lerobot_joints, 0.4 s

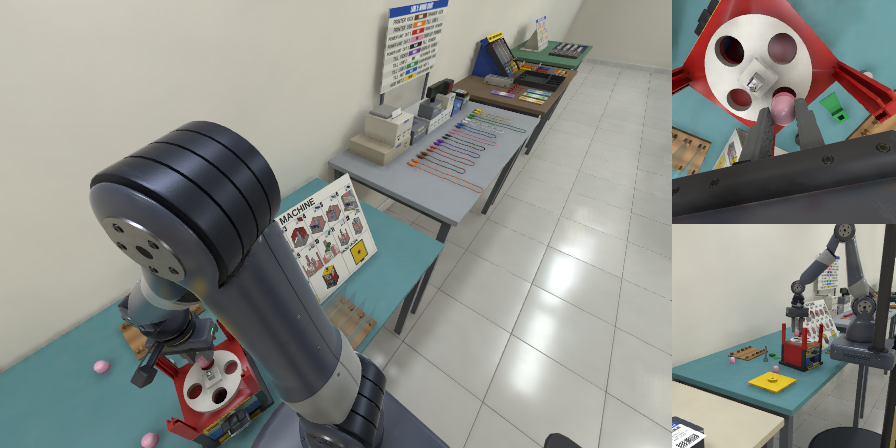R joints -21 24 113 0 43 -117, 365 118 941, 0 0 -100, 68 74 0, 25. Torso joints 531. Base. Camera -5 92 1560, 47 -54 -70, -75 -66 0
{"j1.pos": -21.0, "j2.pos": 23.8, "j3.pos": 113.2, "j4.pos": 0.3, "j5.pos": 43.1, "j6.pos": -116.7, "grip.pos": 23, "t1.pos": 530.8, "forward.pos": 0.0, "left.pos": 0.0, "turn_left.pos": 0.0}

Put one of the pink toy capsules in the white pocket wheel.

{"j1.pos": -21.0, "j2.pos": 26.7, "j3.pos": 113.7, "j4.pos": 0.6, "j5.pos": 39.6, "j6.pos": -117.5, "grip.pos": 20, "t1.pos": 530.8, "forward.pos": 0.1, "left.pos": 0.1, "turn_left.pos": 0.0}
